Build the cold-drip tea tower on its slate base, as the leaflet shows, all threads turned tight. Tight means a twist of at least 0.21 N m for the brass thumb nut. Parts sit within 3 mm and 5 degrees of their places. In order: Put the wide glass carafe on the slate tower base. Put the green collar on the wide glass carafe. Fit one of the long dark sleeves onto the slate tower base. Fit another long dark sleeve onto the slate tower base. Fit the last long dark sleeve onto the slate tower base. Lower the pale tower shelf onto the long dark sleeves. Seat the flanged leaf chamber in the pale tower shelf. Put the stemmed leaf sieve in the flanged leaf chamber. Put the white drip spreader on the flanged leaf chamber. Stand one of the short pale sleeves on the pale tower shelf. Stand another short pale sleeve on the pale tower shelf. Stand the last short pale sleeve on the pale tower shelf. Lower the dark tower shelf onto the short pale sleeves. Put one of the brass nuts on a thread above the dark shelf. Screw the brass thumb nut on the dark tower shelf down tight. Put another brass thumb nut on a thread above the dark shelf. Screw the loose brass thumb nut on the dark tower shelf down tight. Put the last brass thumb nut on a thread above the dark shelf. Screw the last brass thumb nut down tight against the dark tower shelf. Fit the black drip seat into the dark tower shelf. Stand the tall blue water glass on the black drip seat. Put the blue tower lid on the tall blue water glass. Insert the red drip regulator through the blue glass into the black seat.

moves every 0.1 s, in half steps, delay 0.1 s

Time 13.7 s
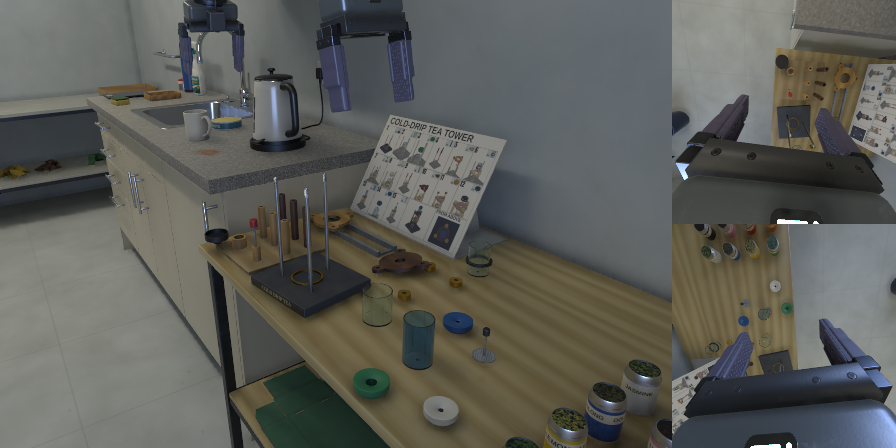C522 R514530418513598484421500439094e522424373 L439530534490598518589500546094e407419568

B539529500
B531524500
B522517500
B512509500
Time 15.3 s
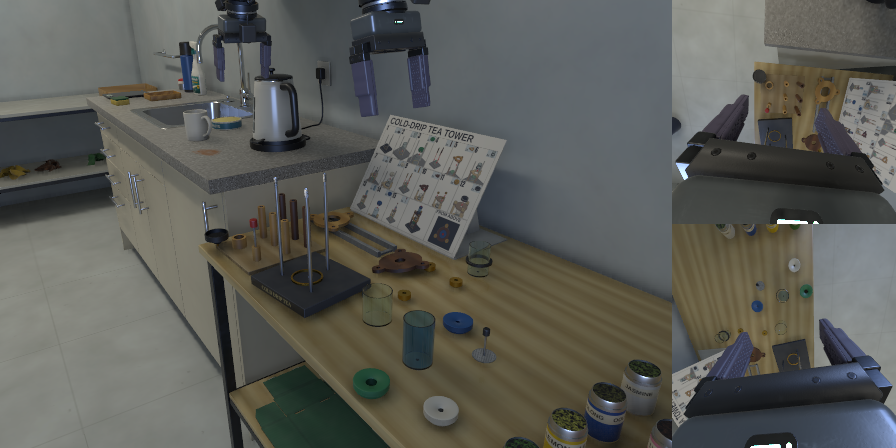C522 R521539439512598483421500439094e529433391 L447539555490598518589501546094e414428586

R500546500e501544502 L500546500e501544502
R500540500e500540500 L500540500e500540500
R500538500e500540500 L500538500e500540500
R500536500e500538500 L500536500e500538500
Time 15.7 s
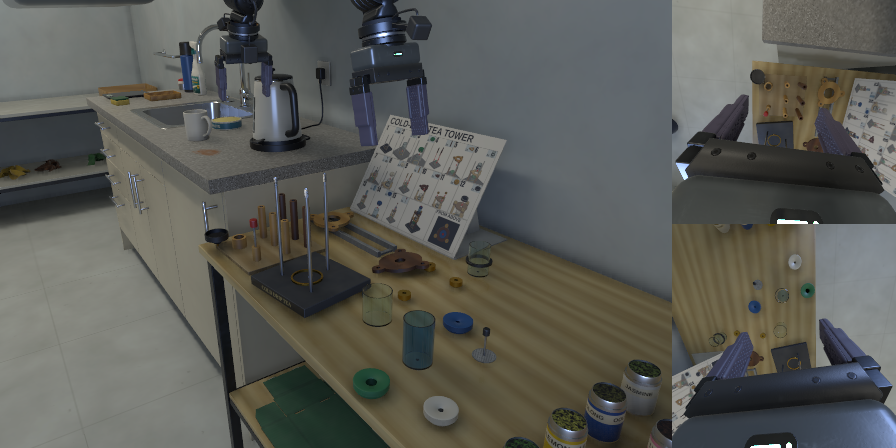C522 R521548439512598483421500439094e529440391 L447548555490598518589500546094e414436586

R500536500e500536500 L500536500e498536501
R500540500e500538500 L500538500e500538500
R500538500e500540500 L500538500e500538500
R500536500e500538500 L500536500e500536500
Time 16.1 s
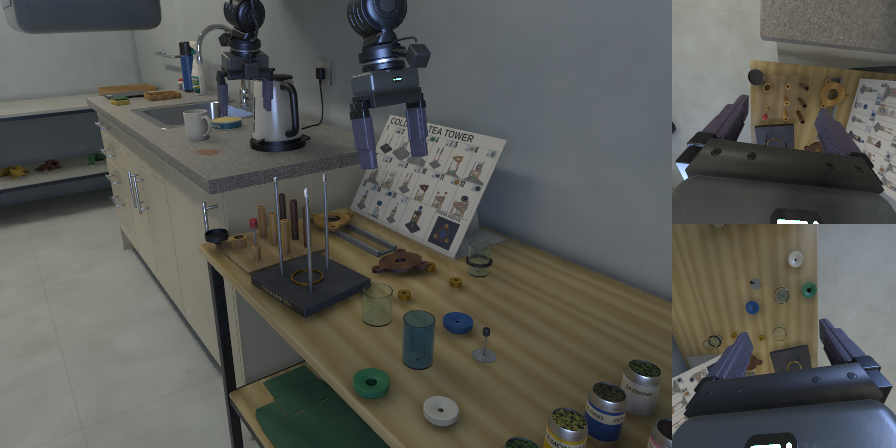C522 R521558439513598483421500439094e529451391 L447557555490598518589501546094e414446586

R500534500e500536500 L500536500e500534500
R500534500e500534500 L500536500e500534500
R500534500e500534500 L500534500e498534501
R500536500e500536500 L500534500e498536501
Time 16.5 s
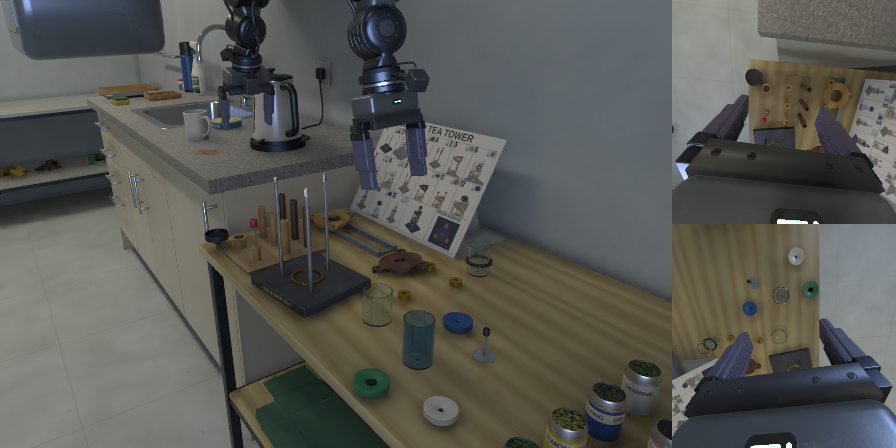C522 R521565439513598483421500439094e529459391 L447565555490598518589500546094e414454586

R500536500e500536500 L500536500e500536500
R500536500e500536500 L500536500e500536500
R500536500e500536500 L500534500e500536500
R500534500e500534500 L500534500e498534501
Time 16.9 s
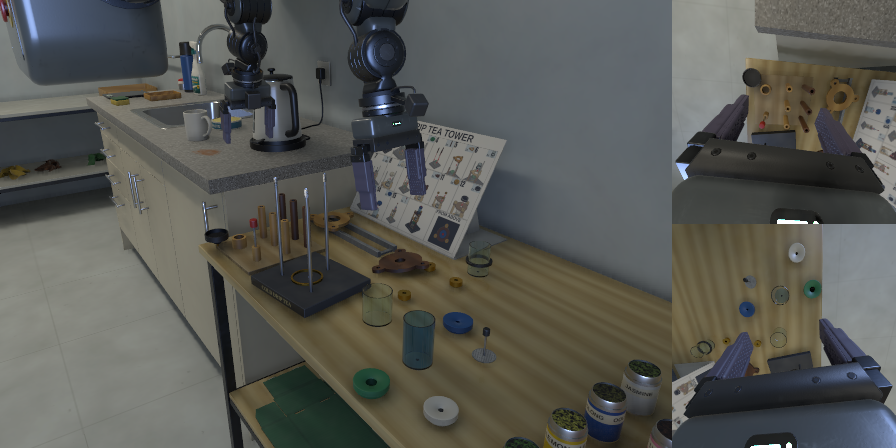C522 R521573439513598483421500439094e529467391 L447573555490598518589500546094e414462586

R500534500e500534500 L500534500e499534498
R500532500e499534498 L500532500e497532499
R500524500e498530496 L500526500e495528498
R500514500e498518496 L500514500e496518500
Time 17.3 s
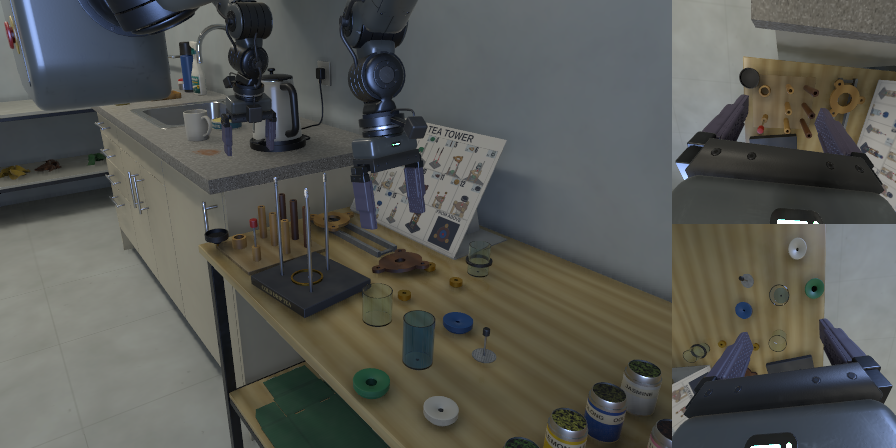C522 R521580439513598483421500439094e529474391 L447580555490598518589501546094e414469586

hold
hold
hold
hold
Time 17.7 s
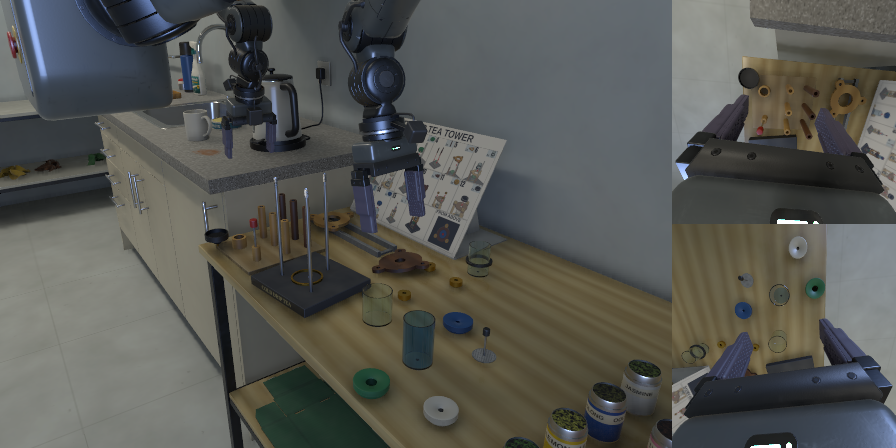C522 R521581439513598483421500439094e529475391 L447580555490598518589500546094e413470586

L500502500
R500506504501498502488
R499522516502492504500
R494542529504484505500
R491560542508478507500
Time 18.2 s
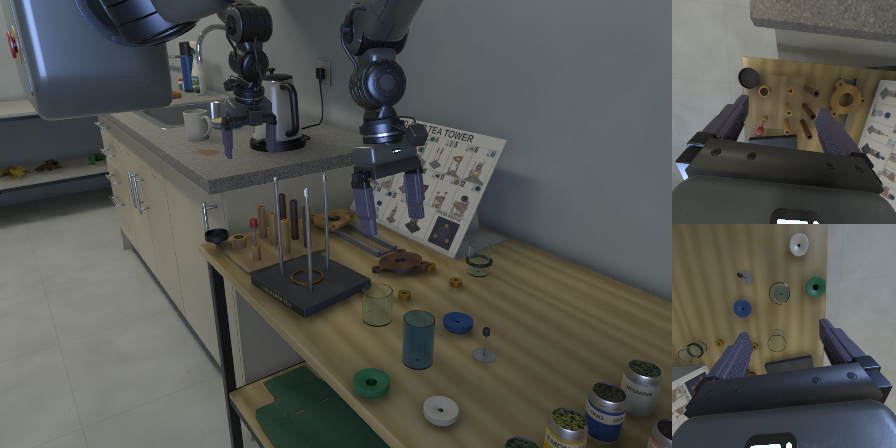C522 R521583440512598484423499437092e529476392 L447581555490598518589500546094e413470586

R490570549509474509500e514560520
R491574551509472509500e511572523
R490576552510472511500e508572521
R490574552510472511500e505564524 Le500500500
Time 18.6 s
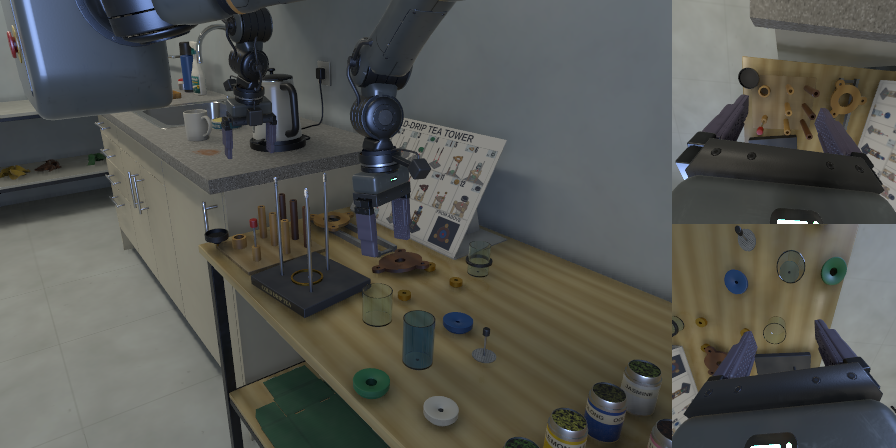C522 R519600452506600493438498421082e532492399 L447581555490598518589500546094e413470586

R492568548509474509500e503546530
R492554539508480507500
R494538525506486504500
R498518510
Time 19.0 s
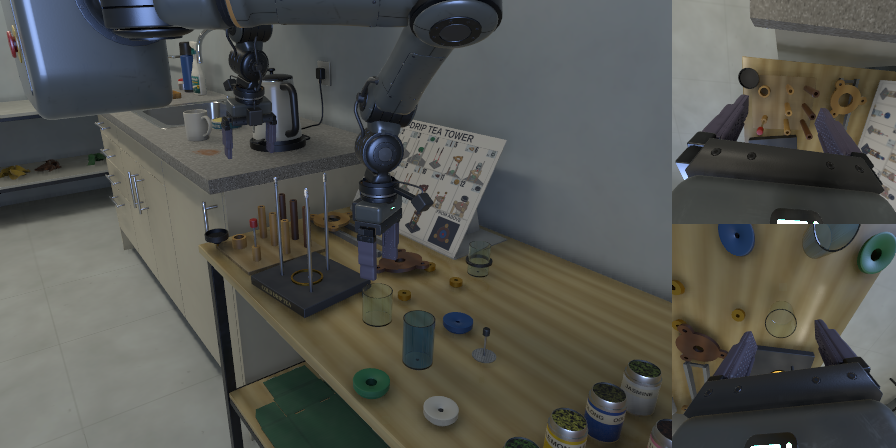C522 R517612461501600499452499412082e533499405 L447580555490598518589500546094e414470586

hold
R500498500501500502500
hold
hold
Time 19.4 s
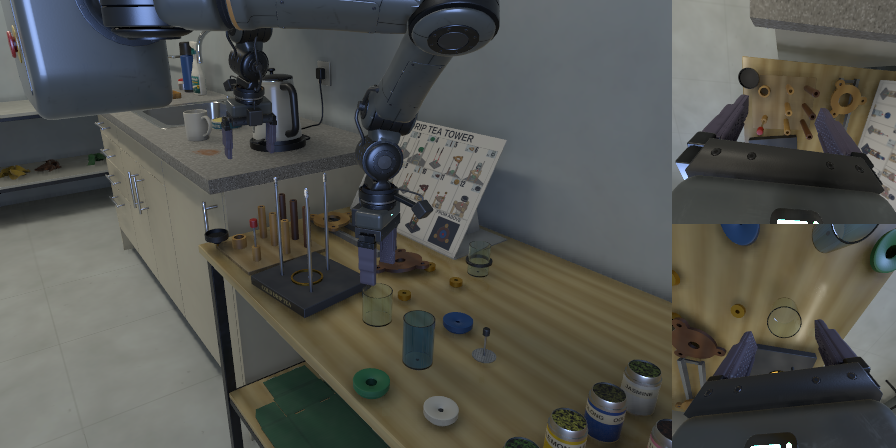C522 R517614462500600500455500411082e533500405 L447581555490598518589500546094e414470586

R500518500
R498536501499500498500
R497544499
R498544501
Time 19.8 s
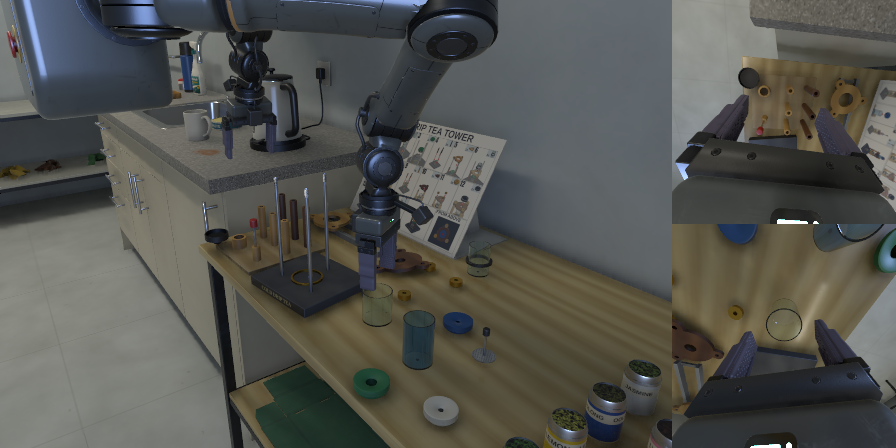C522 R517619463500600500455500411082e532504407 L447581555490598518589500546094e414470586

R500540500
R500534500
R500520500
hold
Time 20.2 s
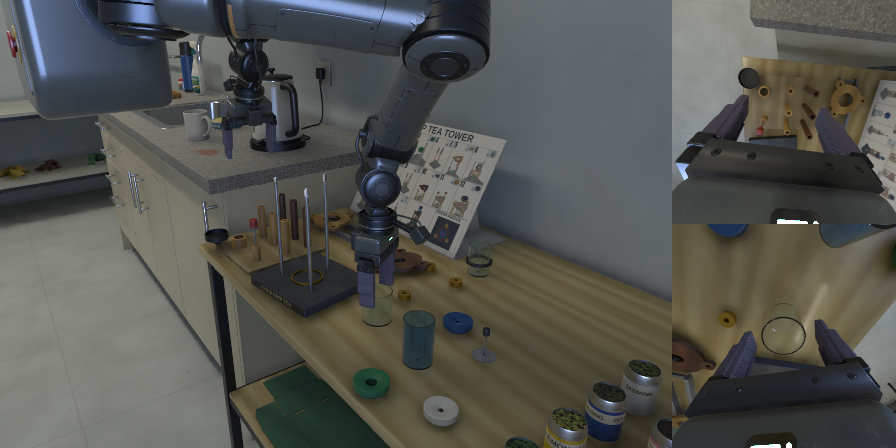C522 R517627462500600500455500411082e532509409 L447581555490598518589500546094e414470586

hold
R500500500500500500471
hold
hold
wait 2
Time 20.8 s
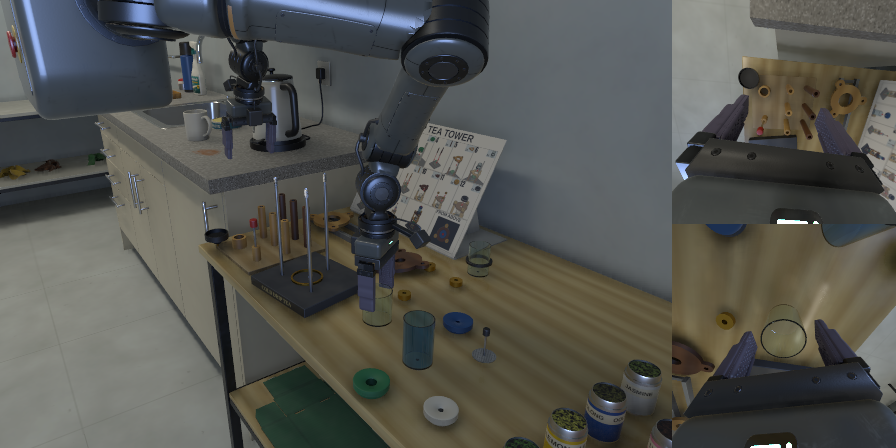C522 R517628462500600500455500411071e532509409 L447581555490598518589500546094e414470586

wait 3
R500500500500500500495
hold
hold
R500474500
R500446500
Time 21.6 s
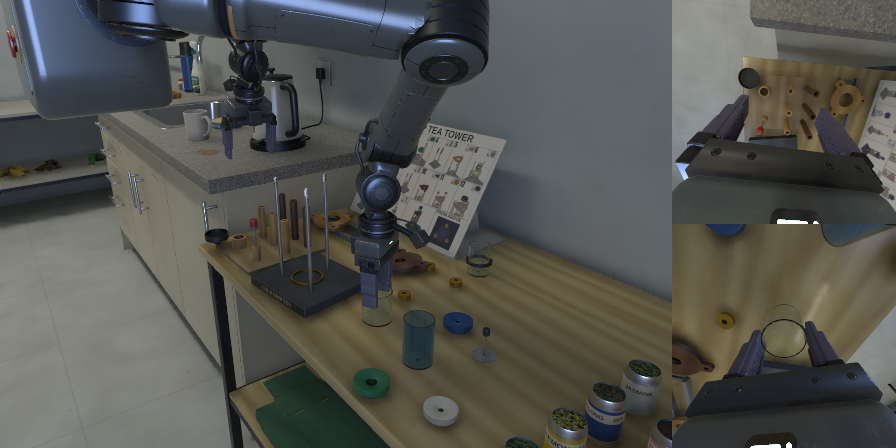C522 R517628462500600500455500411057e532509409 L447581555490598518589500546094e414470586

R503426501
R502416499
R500410500
R498412501
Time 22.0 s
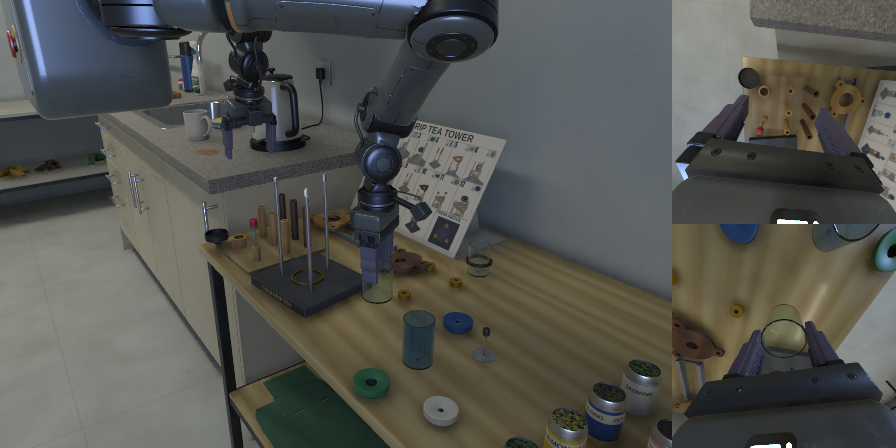C522 R517610462501600500455500411057e533498403 L447581555490598518589500546094e414470586

R497412504
R495412504
R489414510e496448497
R480418519
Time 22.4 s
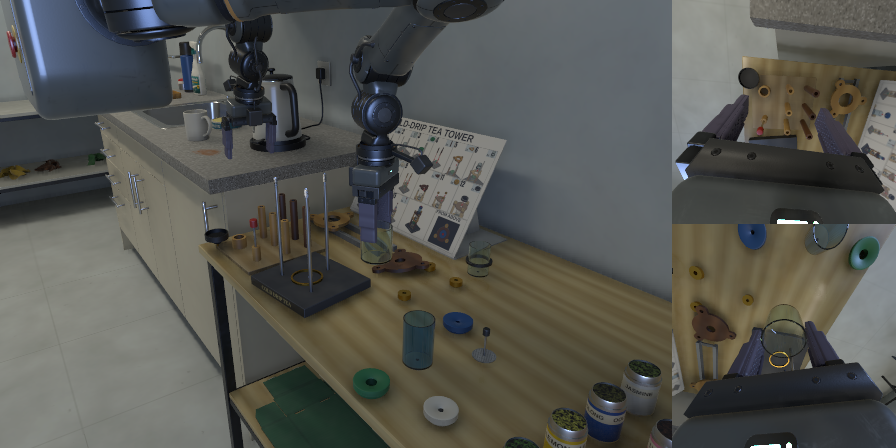C522 R516593463501600500454500411057e532490400 L447581555490598518589500546094e414470586

R469420528498488501500
R462424536500474500500e491430540
R454430547500466500500e489430554
R446434553498464501500e488444562
